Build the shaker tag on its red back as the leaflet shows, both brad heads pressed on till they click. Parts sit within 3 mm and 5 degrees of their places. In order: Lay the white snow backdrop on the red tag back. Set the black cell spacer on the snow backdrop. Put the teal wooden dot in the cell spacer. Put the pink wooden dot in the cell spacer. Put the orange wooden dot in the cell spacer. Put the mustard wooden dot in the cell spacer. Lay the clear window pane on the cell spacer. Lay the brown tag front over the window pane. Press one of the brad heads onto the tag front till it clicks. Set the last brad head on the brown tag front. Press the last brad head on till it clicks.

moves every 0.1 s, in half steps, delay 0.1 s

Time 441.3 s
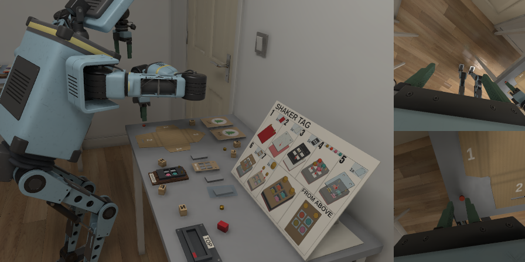C525 R440649580500600500533500406028e496589529 L401594669500600500570500428110e326553680

R498530490
R499526494500500502500
R500518498
hold
hold
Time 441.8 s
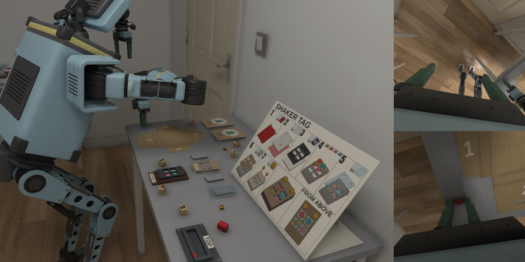C525 R439655578499600500533500406028e496593527 L401594669500600500570500428110e326553680

hold
R500500500500500500472
hold
hold
hold
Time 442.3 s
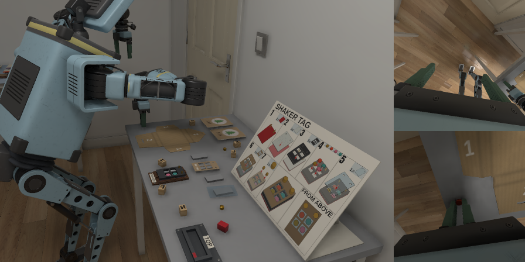C525 R439656578499600500533500406013e496594527 L401594669500600500570500428110e326553680

R500492500
R500478500
R513460495
R533446484
R557450473
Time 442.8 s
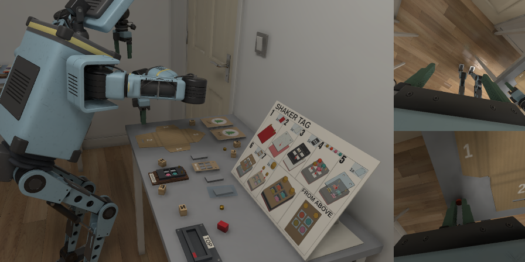C525 R440651578499600500533501406013e497591526 L401594669500600500570500428110e326553680

R582470463e509472402
R594488454e502482387
R595496446e491490387
R590500437498500498500
R582500428
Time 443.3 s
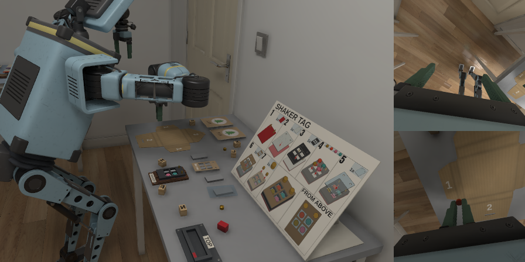C525 R462643567499600501533501406013e498585499 L401594669500600500570500428110e326553680

R572500420
R564500412
R557500407
R551500405
R541502401
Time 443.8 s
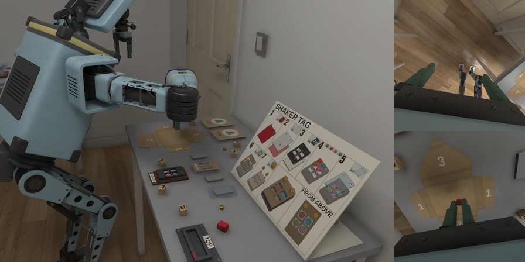C525 R481643544499600500533500406013e487584468 L401594669500600500570500428110e326553680

R532502397
R522500395498500498500
R513500393e409500422 Le500500500
R503500393e402506428
R492500391
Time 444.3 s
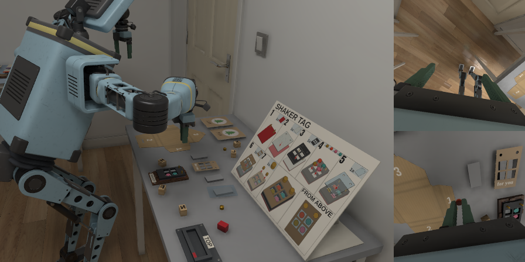C525 R489643516500600499533499406013e465583443 L401594669500600500570500428110e326553680

R480502394
R471504396
R469510406e390496465
R473520424e414500480
R483526451e444500488
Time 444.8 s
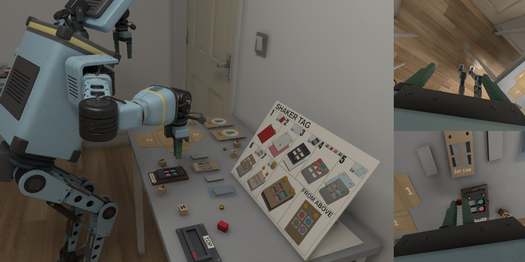C525 R483644487500600499533499406013e434582429 L401594669500600500570500428110e326553680

R493526477
R499518494
R500508498
hold
hold
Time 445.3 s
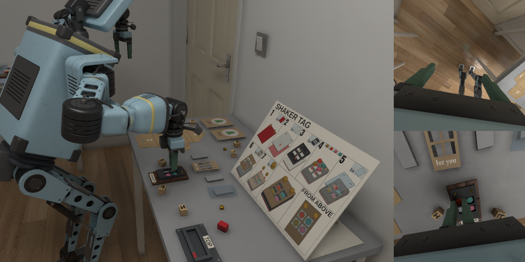C525 R480650480500600499534499406013e427582428 L401594669500600500570500428110e326553680

hold
R500498502
hold
R498500498
R495504495500502498500
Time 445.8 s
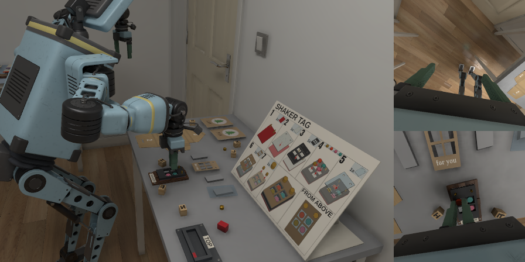C525 R480649481500600499533499406013e427582428 L401594669500600500570500428110e326553680

R495508497
R498508498
R502506500
hold
R500500500
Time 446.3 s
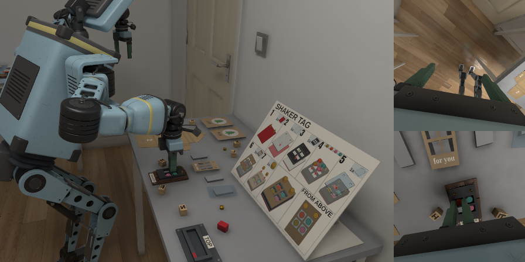C525 R480651480501600499533499405013e425582428 L401594669500600500570500428110e326553680

hold
R500500500500500500515
R500500500
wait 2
R500498500
R502486502
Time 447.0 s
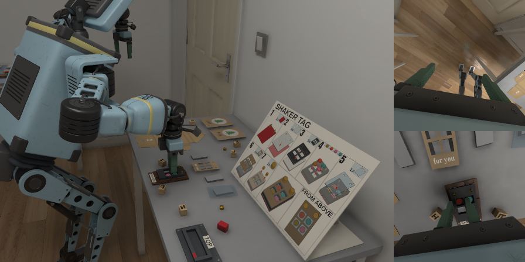C525 R479651480500600499533499405028e425582428 L401594669500600500570500428110e326553680

R507472505
R529466518e537508508
R557466535
R578478548
R588492554
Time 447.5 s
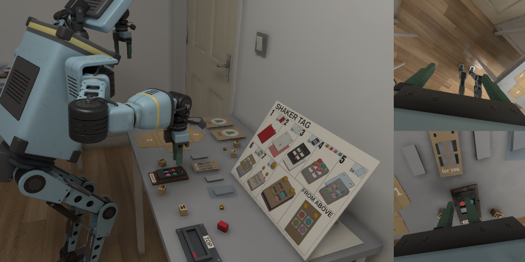C525 R486644484501600499533498405028e433582429 L401594669500600500570500428110e326553680

R592500555e606508542
R593500557502500500500e596510546
R592500555e589506552
R592500555
R593498557
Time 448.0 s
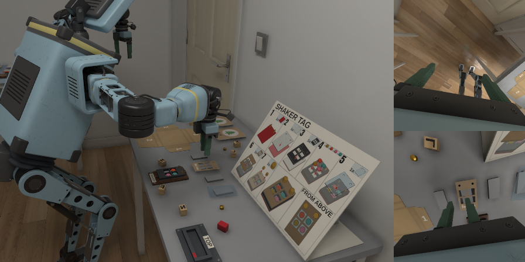C525 R511643499500600499533499405028e461583441 L401594669500600500570500428110e326553680

R593500557500500500500
R592500555
R594500555
R594500555502500498500
R592500553e557498590
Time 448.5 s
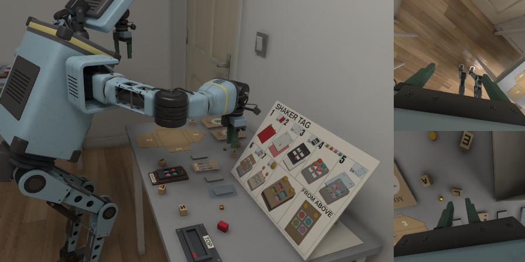C525 R537643514499600499532499405028e482584461 L401594669500600500570500428110e326553680

R592500553
R592500553
R578510546500500500500
R563516535
R539520520
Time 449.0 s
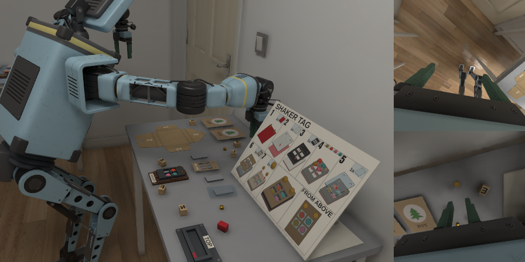C525 R561644529499600500532500405028e496585489 L401594669500600500570500428110e326553680

R518520506
R505512497
R502504498
hold
hold
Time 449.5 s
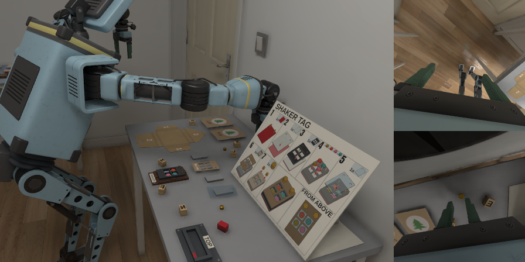C525 R566648531500600500532500405028e497587498 L401594669500600500570500428110e326553680

R502508498
R501518494
R501528494
R503534493
R502530498
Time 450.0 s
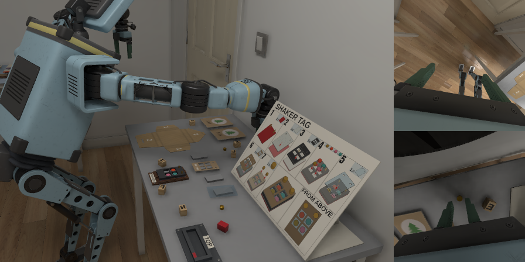C525 R567652530500600500533500405028e497588498 L401594669500600500570500428110e326553680

R502518500
R500508500
R500502500
hold
hold
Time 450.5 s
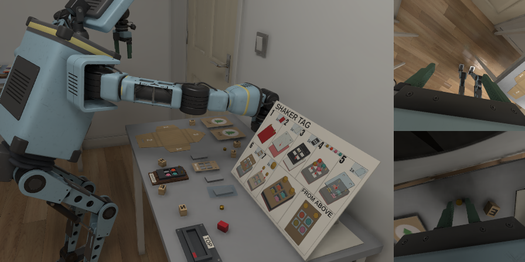C525 R567656530500600500533500405028e497590499 L401594669500600500570500428110e326553680

R500500500502500500472
hold
R500500498500500500500
R500500500
R500498500
R500486500
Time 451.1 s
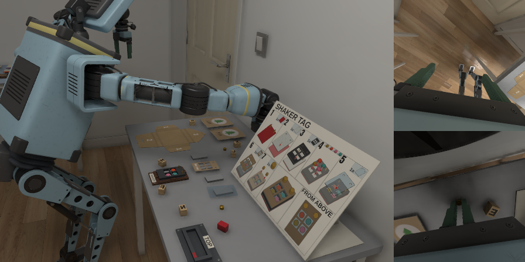C525 R567656530500600500533500405013e497590498 L401594669500600500570500428110e326553680

R498470498498500500500
R484450491e495470466
R465438481
R443454465
R425478455500500500500
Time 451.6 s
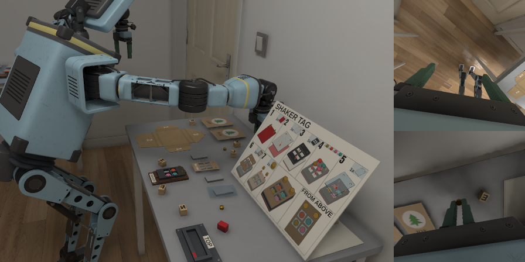C525 R562644527500600499533499405013e496585491 L401594669500600500570500428110e326553680

R415494449
R408500447
R406502445
R406500445
R406500445
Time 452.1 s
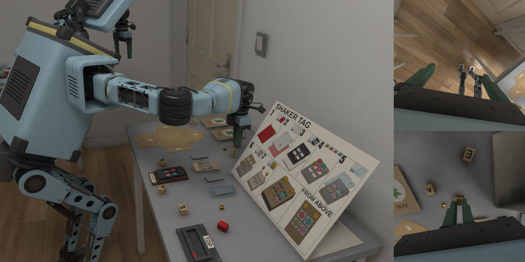C525 R537643513501600499533499405013e483584463 L401594669500600500570500428110e326553680

R406502445
R406502445498500500500e427500430
R406502445e422504435
R406502447e415502439
R406502447e413496448
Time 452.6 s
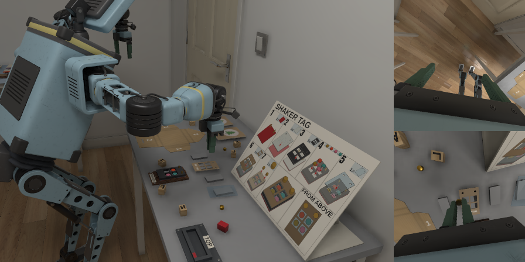C525 R511643499501600499532499405013e463583443 L401594669500600500570500428110e326553680

R406504445e403496450
R406502445e396494456
R408502445e392496465
R410504446e387494472
R420512454e398494482
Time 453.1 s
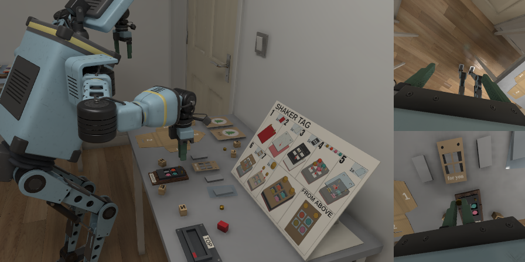C525 R485643484501600499533499405013e436582430 L401594669500600500570500428110e326553680

R439522464e420496491
R465528479e452504496
R486526493
R498520498
R500514500
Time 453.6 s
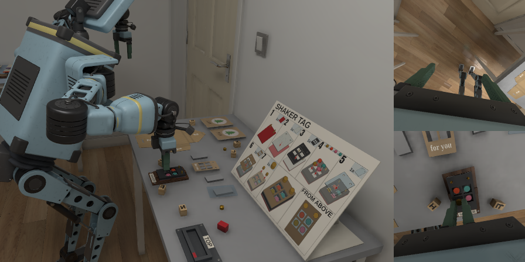C525 R474649478500600499533499405013e418582427 L401594669500600500570500428110e326553680

R502510500
R502506500
hold
hold
R500500500500500500540
R500500500500500500540
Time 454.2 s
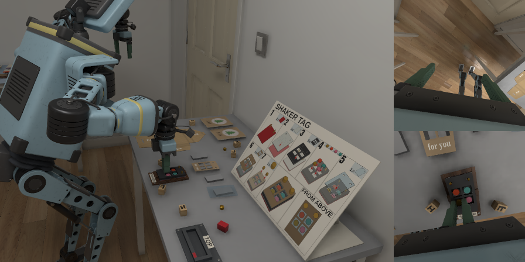C525 R474651478500600499533499405013e418582427 L401594669500600500570500428110e326553680

R500500500500500500540
R500500500500500500535
hold
hold
hold
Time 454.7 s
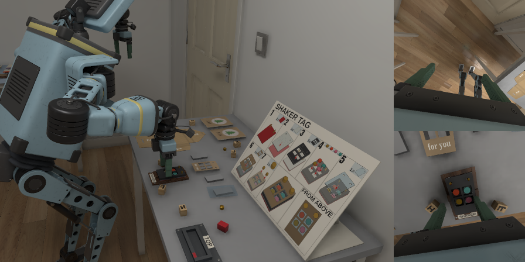C525 R474651478500600499533499405066e418582427 L401594669500600500570500428110e326553680

R500490500
R502476500
R519468492500502500500
R539466483500504500500e518500500
R564476474500506500500e535506502
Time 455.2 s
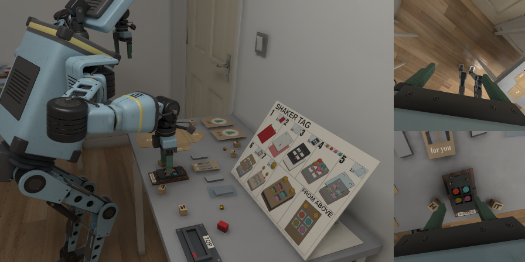C525 R476646477501600499532499405066e418581427 L401594669500600500570500428110e326553680

R585488467500506500500e552508505
R592498463500508500500
R594500463500508500500
R594500463502508500500e560504513
R594498463502508500500e559508516
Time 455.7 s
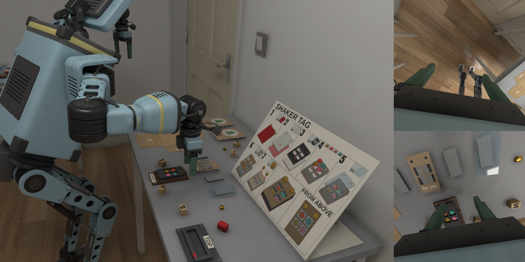C525 R498643468500600499526500403066e432582429 L401594669500600500570500428110e326553680

R594500461500508500500e562504519
R592502461500508500500e567502524
R579506468500508498500e556504522
R564512474
R541514483498502498500
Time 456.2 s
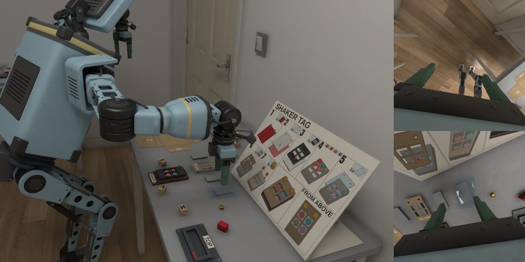C525 R522644458499600501518501402066e449583434 L401594669500600500570500428110e326553680

R519518492
R505512497
hold
hold
R500500500
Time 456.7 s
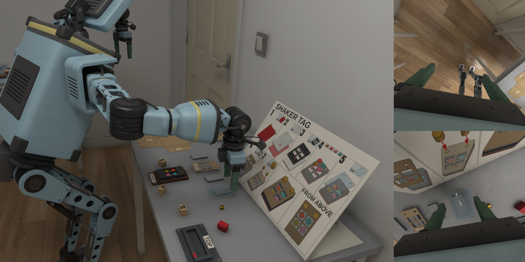C525 R528647455500600500518500402066e454583437 L401594669500600500570500428110e326553680

hold
R500508500
R500516498500500498500
R499526496499502496500
R497534497499502496500
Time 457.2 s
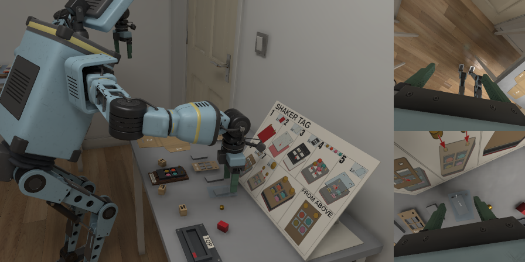C525 R528649455501600500517499402066e454583437 L401594669500600500570500428110e326553680

R500530498
R500520500
R500510500
hold
hold
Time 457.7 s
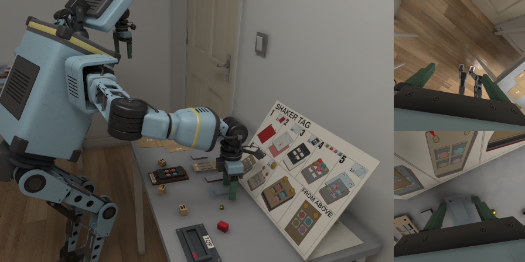C525 R527655455502600499517499401066e453583436 L401594669500600500570500428110e326553680

R500500500500500500488
hold
hold
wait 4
R500500500500500498497
hold
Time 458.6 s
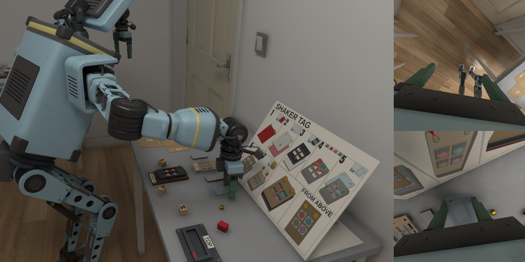C525 R527655455502600499517499401056e453583436 L401594669500600500570500428110e326553680

R500500500
hold
R500490500
R500478500
R493462504500498502500
R482452510500496502500e486502493
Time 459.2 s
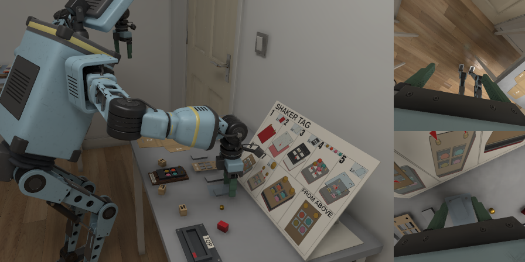C525 R527653454503600499517499401056e453583436 L401594669500600500570500428110e326553680

R465456518500496500500
R450470525500494500500
R434484533498492502500
R419494543498492502500e449498481
R412500546500490502500e445502482
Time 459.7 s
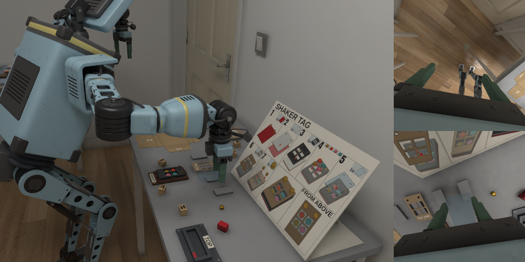C525 R516643461502600499522498402056e444582432 L401594669500600500570500428110e326553680

R412502546500490502500e452500486
R412502546500490502500e455496490
R414504546500492502500e457496491
R425510539500494502500e464500494
R442516533500494502500e476498495
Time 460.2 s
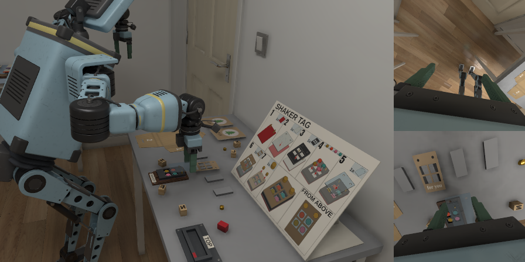C525 R493643473501600498530498405056e430582428 L401594669500600500570500428110e326553680

R466520520e489500498
R486520509e498502500
R496514501
hold
R500500500
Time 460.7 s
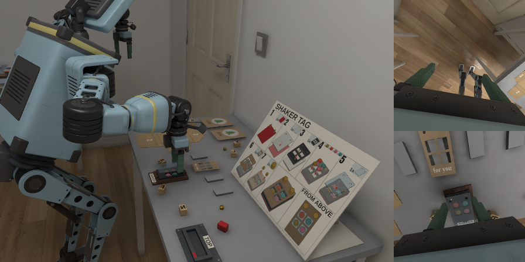C525 R484647478501600499533498406056e427582428 L401594669500600500570500428110e326553680

hold
hold
R500504500
R500506500
R500508500
R502510500
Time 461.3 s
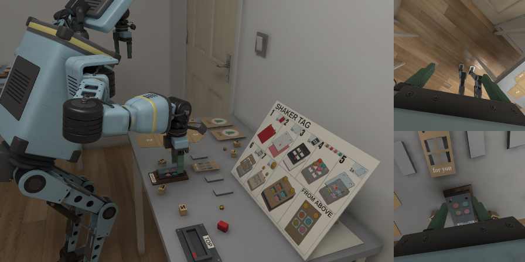C525 R484648478501600499533499406056e427582428 L401594669500600500570500428110e326553680

R502512498
R500512500
hold
R500502500
hold
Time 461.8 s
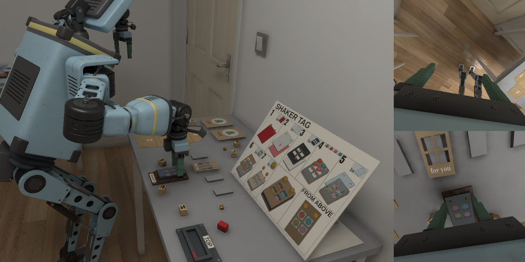C525 R484651478501600499533499406056e428582428 L401594669500600500570500428110e326553680

hold
hold
R500500500502500498500
R500500500501500496500
hold
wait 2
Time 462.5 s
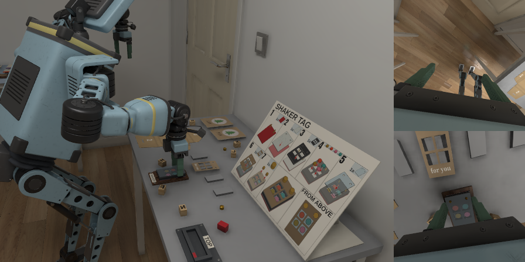C525 R484651478502600499533499406056e427582428 L401594669500600500570500428110e326553680

R500500500500500500510
hold
hold
hold
R500496500
R500484500
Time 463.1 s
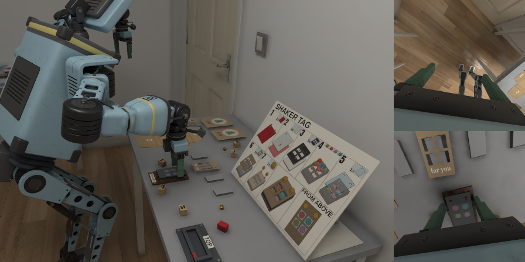C525 R484651478502600499533499406066e427582428 L401594669500600500570500428110e326553680

R507472505e504500499
R521468512e521504502
R541472520500502500500e547504510
R560482530500506502500e574504518
R576490538501506504500e589502523
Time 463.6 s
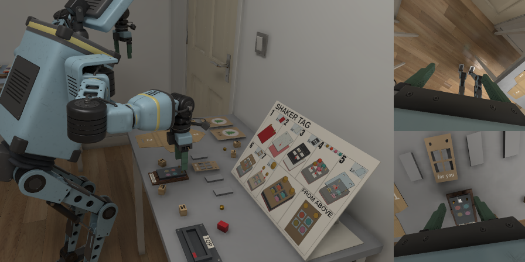C525 R489644480503600499532499405066e432582429 L401594669500600500570500428110e326553680

R588496544502506502500e595504532
R586502544500506502500e590504537
R574506539500504502500
R556510529500504500500
R532514515
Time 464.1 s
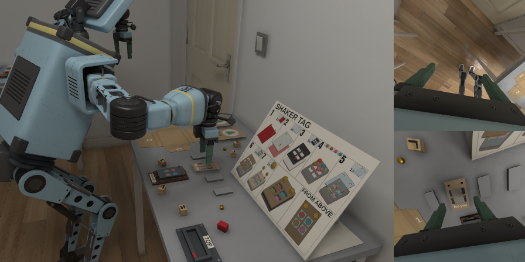C525 R511644491500600500527500404066e456583438 L401594669500600500570500428110e326553680

R513516505
hold
hold
hold
R500508500
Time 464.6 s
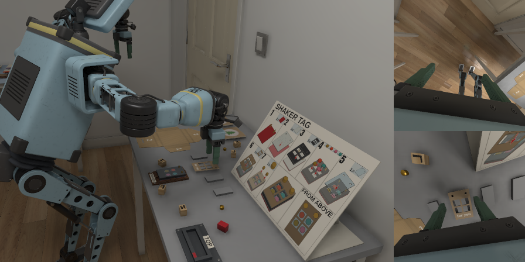C525 R515647493500600500526500403066e460583440 L401594669500600500570500428110e326553680

R500518498
R500528498498500500500
R500534498
R500528500
R500518500500502500500
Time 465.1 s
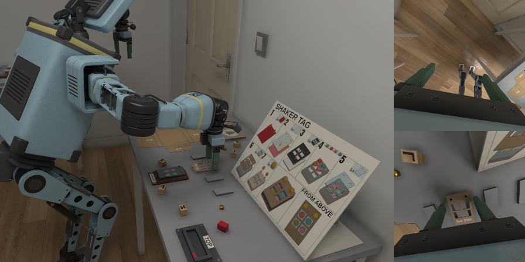C525 R515653493500600499526499403066e461583441 L401594669500600500570500428110e326553680

hold
hold
hold
R500500500500500500488
hold
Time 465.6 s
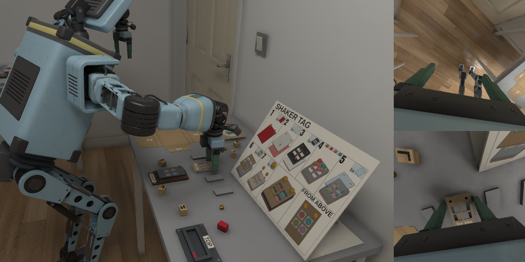C525 R515655493500600499525499403064e461583441 L401594669500600500570500428110e326553680

hold
hold
R500494500
R500482500500500500497
R495468497
R487458495500498500500e486504491
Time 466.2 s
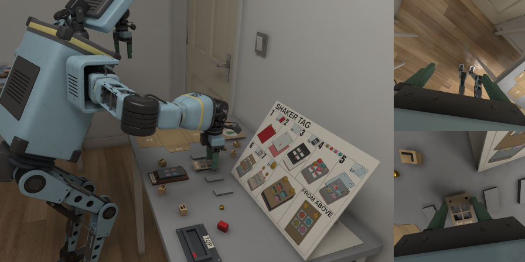C525 R515652493500600499525499403056e461583441 L401594669500600500570500428110e326553680

R475458489500496500500e471506482
R465468481
R449480474500496500500
R433490468500494500500
R421498460500494500500e419498467
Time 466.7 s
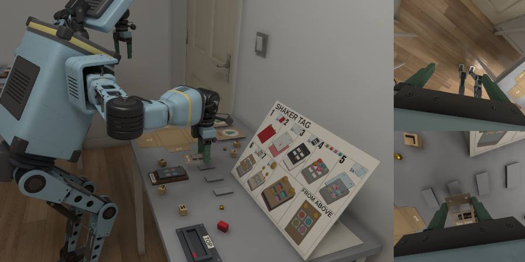C525 R505643488501600499529499404056e452583436 L401594669500600500570500428110e326553680

R417502459500494500500e411500470
R424506464498494500500e417498475
R438512471e428496481
R459518480e450496488
R481520490e479502497
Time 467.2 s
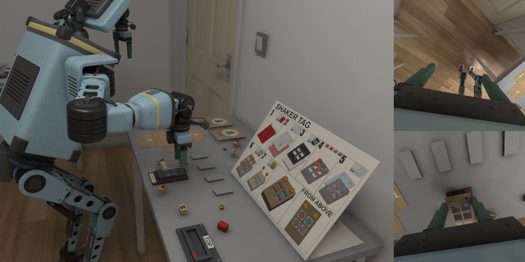C525 R485645479501600499532498405056e430582428 L401594669500600500570500428110e326553680

R495516497e496504499
R500508498500500500500e498498498
Re498496498
hold
hold
